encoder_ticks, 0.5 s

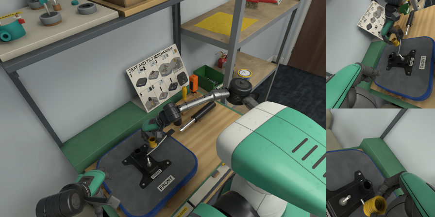R joints 99 29 -85 105 66 -74 55, 497 32 257, -1 -1 -100, 91 42 -1, 28, tips 15 23 124, 24 66 126, 6 65 125, -10 43 56, -22 42 51. L joints 96 96 -50 116 121 -89 -16, 343 338 418, 1 0 -100, -70 71 -1, 96, tips 15 12 123, 21 -106 124, 4 -106 125, -13 -107 122, -28 -104 102. Torso joints 271. Base. Camera -8 368 1027, 55 -46 -69, -69 -72 -8
3178,2373,1085,3245,2796,1205,2669,28,15,23,124,24,66,126,6,65,125,-10,43,56,-22,42,51,3135,3137,1479,3362,3427,1030,1869,96,15,12,123,21,-106,124,4,-106,125,-13,-107,122,-28,-104,102,271,0,0,2048

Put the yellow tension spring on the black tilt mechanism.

3156,2270,1060,3181,2763,1239,2675,13,17,38,121,22,57,123,6,61,123,-10,43,56,-21,41,52,3135,3138,1479,3364,3427,1031,1870,96,15,12,123,21,-106,124,4,-106,125,-13,-107,122,-28,-104,102,271,0,0,2048
